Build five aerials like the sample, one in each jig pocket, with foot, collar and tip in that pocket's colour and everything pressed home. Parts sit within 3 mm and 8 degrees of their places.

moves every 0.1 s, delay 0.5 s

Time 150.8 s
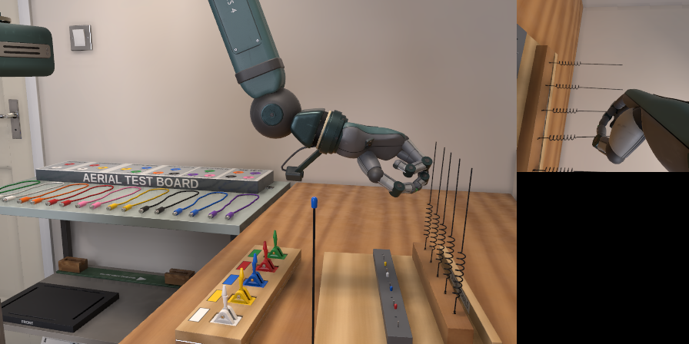C511 R557537419557555439581472551000t518538606i519552608m506543572e467433441

R518496478489502495500
R516503487496501498500
R510504494
hold
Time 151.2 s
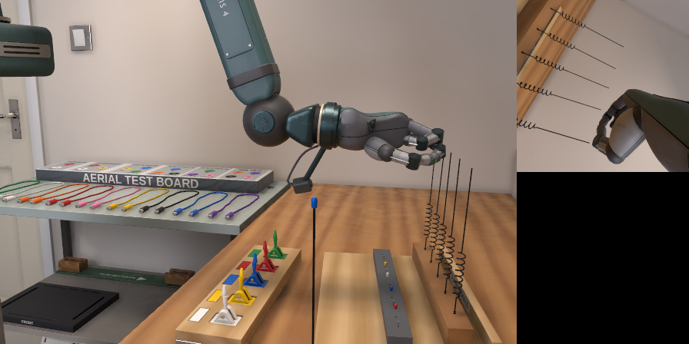C511 R559524405563520425578478559000t518538606i519552608m506543572e466436436

R500500500
hold
hold
R499500499500500500500
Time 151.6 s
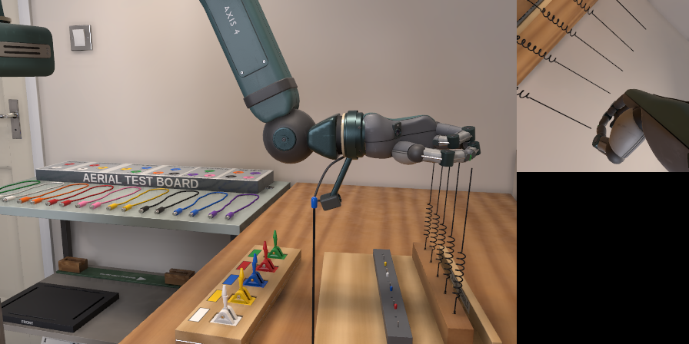C511 R566523398561510422578480559000t518538606i519552608m506543572e467444434

R498501497
R498501496500501500500
R499502496
R499502497
R499502499
hold
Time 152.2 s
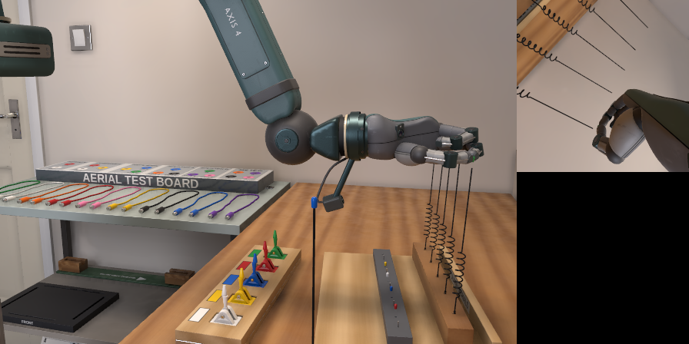C511 R565524398561510421579480559000t518538606i519552608m506543572e467444433

R500500500
hold
hold
R500501500
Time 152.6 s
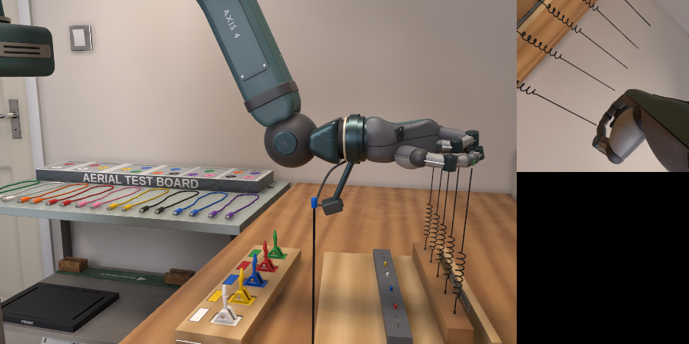C511 R565525396561510421579480558000t518538606i519552608m506543572e467445433

hold
R500502500
hold
R500502500
R500502500
hold
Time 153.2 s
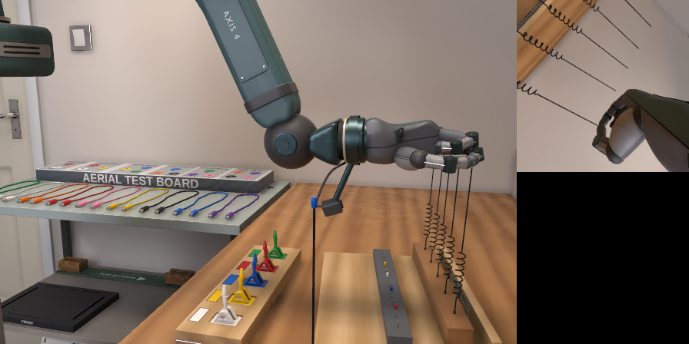C511 R565525396561510421579480558000t518538606i519552608m506543572e467445433

hold
hold
Ri500502500m500500501
Rt500499500m500500502
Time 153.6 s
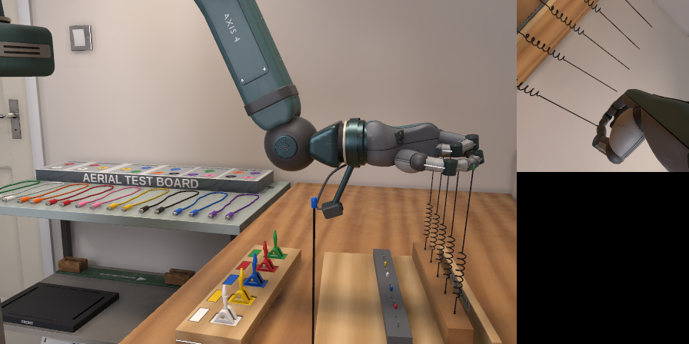C511 R565526396561510421579480558000t518538606i519552608m506543572e467446433

Rt500494500i499508500
Rt500495500m500500502
Ri499506500
hold
hold
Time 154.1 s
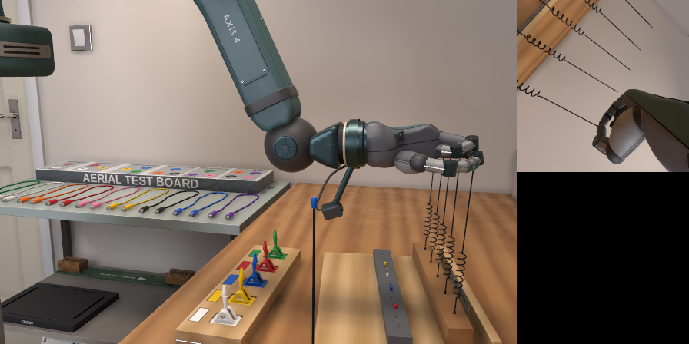C511 R565526396561510421579480558000t518538606i519553608m506543572e467446433

hold
R497496501
R492490503
R484491506503500501500
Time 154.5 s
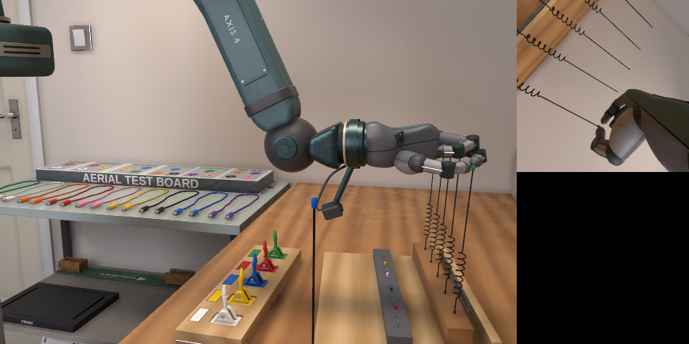C511 R565526396561510421579480558003t518533606i518561608m506543574e467446433

R476499509507500502500
R477510509514500504500
R486522507521501507500
R492529505526502509500
